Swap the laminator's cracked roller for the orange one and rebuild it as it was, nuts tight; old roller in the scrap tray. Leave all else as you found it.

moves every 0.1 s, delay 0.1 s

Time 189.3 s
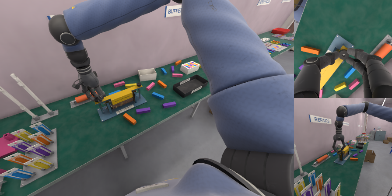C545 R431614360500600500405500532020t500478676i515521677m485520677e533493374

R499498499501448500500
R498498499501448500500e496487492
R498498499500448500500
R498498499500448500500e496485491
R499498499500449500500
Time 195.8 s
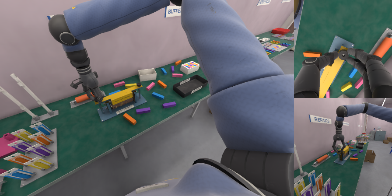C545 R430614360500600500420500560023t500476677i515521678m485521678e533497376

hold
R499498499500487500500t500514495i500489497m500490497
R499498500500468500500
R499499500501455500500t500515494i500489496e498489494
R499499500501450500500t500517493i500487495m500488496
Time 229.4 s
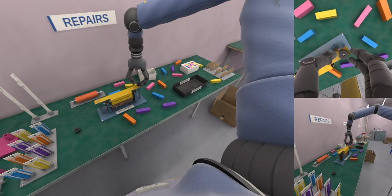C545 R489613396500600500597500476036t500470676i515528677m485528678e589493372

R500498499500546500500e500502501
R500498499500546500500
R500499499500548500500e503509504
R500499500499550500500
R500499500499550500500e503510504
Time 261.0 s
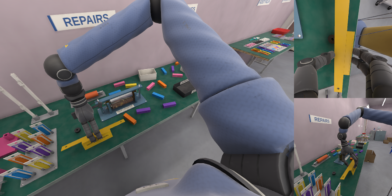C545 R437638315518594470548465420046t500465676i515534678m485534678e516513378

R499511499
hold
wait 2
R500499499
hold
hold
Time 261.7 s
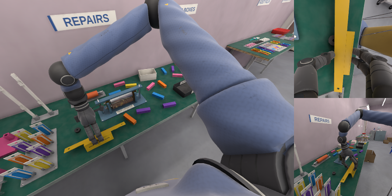C545 R437641315518594470548465420046t500465676i515534678m485534678e515516379

hold
R499500499
R499502499501500500500
R499503498502500501500
R500504498502499501500
R500504498
R500503498
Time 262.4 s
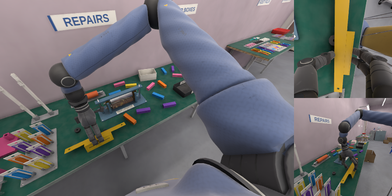C545 R437643315518594472549467419046t500465676i515534678m485534678e513516379

R499502499
R499502499
R499502499
R500499499
hold
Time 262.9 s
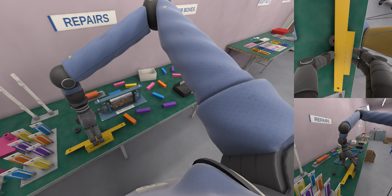C545 R437644315518594472549467420046t500465676i515534678m485534678e513517379

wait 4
Rt500511497i500491498m500490498
Rt500499500i500499500m500499500
Rt500499500i500501500m500501500
Rt500498500i500503500m500503500
Rt500498500i500503500m500503500
hold
hold
Rt500499500i500501500m500501500
Rm500501500
Rt500499501
Rt500499501
hold
Rt500499500i500501500
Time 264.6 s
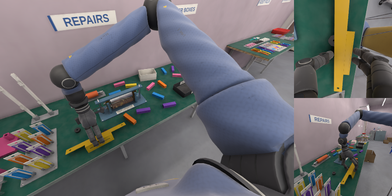C545 R437644315517594472549467420055t500460677i515538678m485538678e513517379

R499493499
R499483499
R500471500501500500500
R502461504
R505455512502500501500e521467495
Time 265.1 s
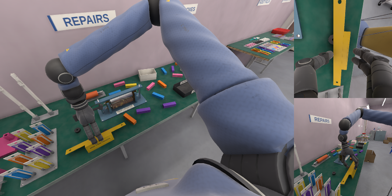C545 R437633316517595473549468419057t500459676i515539678m485538678e517510378

R509455525503500502500e530464495
R514461539505500503500t500505500i500496500m500495500
R519468552507500504500
R522475559508500504500t500505500i500496500m500495500
R523477563508501504500t500505500i500496500m500495500e546479496
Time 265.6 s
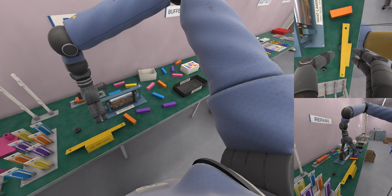C545 R445615338511598482551479417048t500464677i515536678m485534678e537494376

R523478563509500504500t500505500i500496500e545481495
R523478562509500505500i500496500e544484494
R522482558509500504500t500503499i500498500m500497499
R519487550508500504500t500507498i500495499m500493498
R513497537506500503500t500499500i500499500m500499500
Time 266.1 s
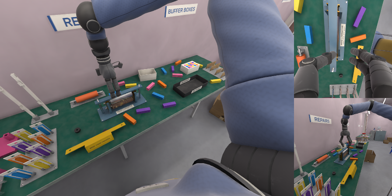C545 R456605370502600495552495415036t500471676i515531678m485528677e559487373

R509510526505500502500t500498501m500502501
R505518515i500501501
R502519507502500500500
R501514502
R500507499
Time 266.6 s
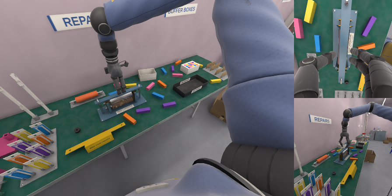C545 R460612378500600499552499415039t500469677i515530678m485530678e563492375

hold
hold
hold
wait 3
R500506498e499503502
R500513498e497507504
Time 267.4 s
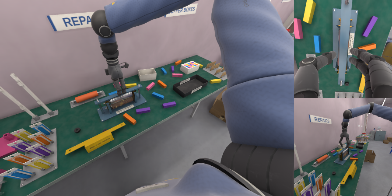C545 R460613378500600500552500415039t500469677i515530678m485530678e562492376

R499517498e496510505
R499515498
R500509499
R500502499
hold
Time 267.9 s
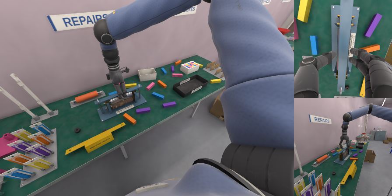C545 R460621378500600500552500415039t500469677i515530678m485530678e561495377

Rt500504500i500496500m500496500
Rt500512500i500488500m500488500
Rt500506499i500495499m500495499
Rt500502500i500498500m500498500
Rt500506498i500495498m500495498
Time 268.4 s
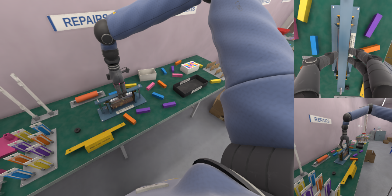C545 R460620378500600500552500415026t500475677i515524678m485524678e561495377

Rt500517494i500487496m500487496
Rt500526489i500480493m500479493
Rt500526488i500479492m500479492
hold
Rt500525489
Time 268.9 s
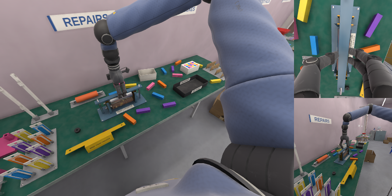C545 R460621378500600500552500415022t500478676i515522678m485522678e561495377

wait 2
R500488499
R500477499
R499469498
R497466497
R492466492500501500500
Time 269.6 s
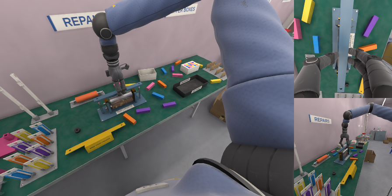C545 R460612378500600500552500415022t500478676i515522678m485522678e563490375

R487471485500503500500e493485492
R478483475500505501500e483492496
R469494465499506501500e475499500
R460505456499508502500e465506504
R453509449499509503500e457510504
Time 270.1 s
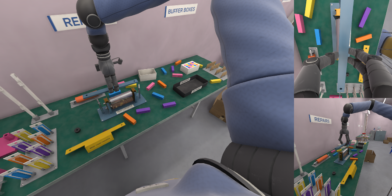C545 R449603366498600499545500411022t500478676i515522678m485522678e552486373

R450511445499510503500e452513503
R451514444498510503500e450515502
R456523449498509503500e451520502
R462532457499508503500e455527504
R473544469499506502500e463534507
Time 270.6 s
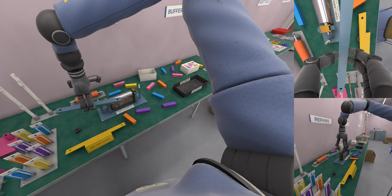C545 R425613340494600499529500404022t500478676i515522678m485522678e525494373

R482550479499504502500e471538509
R491552489e480537510
R498549495e487536510
R500537498500500501500e493528508
R500524500e497520506
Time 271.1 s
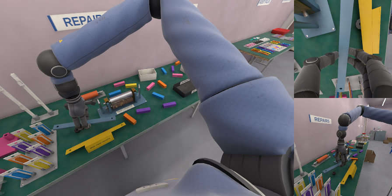C545 R418638332492600498524500403022t500478676i515522678m485522678e514511377

R500511500e500510503
hold
hold
hold
hold
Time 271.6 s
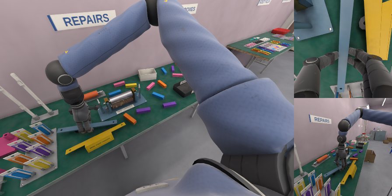C545 R418643332492600498524500403022t500478676i515522678m485522678e513513378

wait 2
R500499499
R500501499
R499504499
R499504499
R499503499
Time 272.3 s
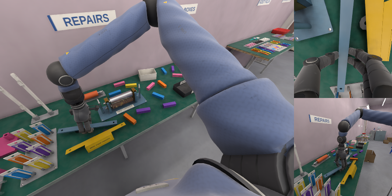C545 R418645332492600498524500403022t500478676i515522678m485522678e513514378

R499502499
R500502499
R500502499
R500502499
R499498499
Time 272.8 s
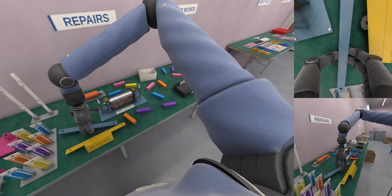C545 R418646332492600498524500403022t500478676i515522677m485522678e513516378

hold
hold
hold
hold
hold
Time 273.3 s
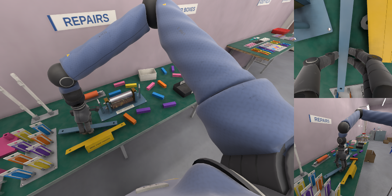C545 R418646332492600498524500403022t500478676i515522677m485522678e513515378

R500499499t500514495i500488496m500488496
Rt500501500i500499500m500499500
Rt500499500i500501500m500501500
Rt500498500i500503500m500503500
Rt500497500i500503500m500503500
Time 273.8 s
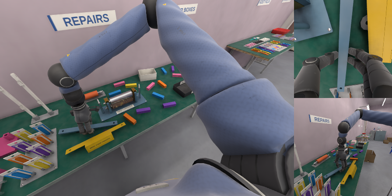C545 R418646332492600498524500403026t500475676i515524678m485524678e513515378

Rt500494500i500506500m500506500
Rt500494500
hold
hold
hold
hold
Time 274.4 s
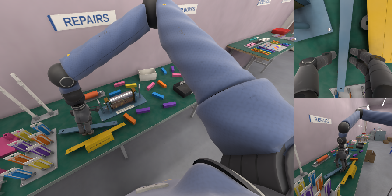C545 R418646332492600498524500403039t500469676i515530678m485530678e513515378

hold
R499489499
R499476499
R500462499
R502454500e515471495
R505446505500499500500e521465493
